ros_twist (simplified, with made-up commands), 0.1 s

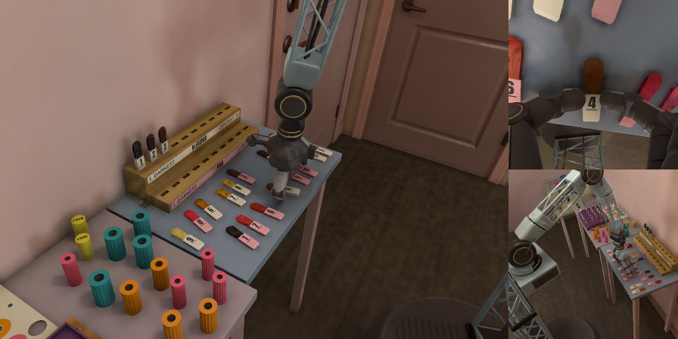R 629 -97 812, 0 -9 -100, -10 -99 9, 15, tips 0 -21 158, 30 118 163, 0 18 160, -30 117 163. Camera 582 703 1464, 13 -79 -60, -98 -19 5

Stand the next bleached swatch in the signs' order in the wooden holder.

twist: {linear: {x: 0.006, y: 0.006, z: 0.054}, angular: {x: -0.10, y: -0.40, z: -0.05}}
gripper: {position: 0.001}
thumb: {thumb_x: 0.000, thumb_y: 0.000, thumb_z: 0.000}
index: {index_x: 0.000, index_y: -0.014, index_z: 0.012}
middle: {middle_x: 0.000, middle_y: -0.011, middle_z: -0.002}
ring: {ring_x: 0.000, ring_y: -0.026, ring_z: 0.014}
